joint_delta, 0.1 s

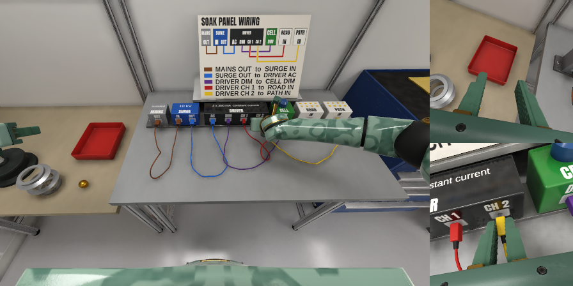R joints 76 33 -105 86 34 -61 -73, 627 -188 56, 76 -2 -65, -1 -100 2, 12. L joints 51 109 -65 130 51 -41 -101, 415 489 235, 75 14 -65, 18 -98 0, 40. Torso joints 393. Base. Head 0 52. Camera 122 0 563, 62 0 -79, 0 -100 0

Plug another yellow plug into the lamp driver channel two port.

R501490500476499516490488 L499497502497502498498500 B500500500
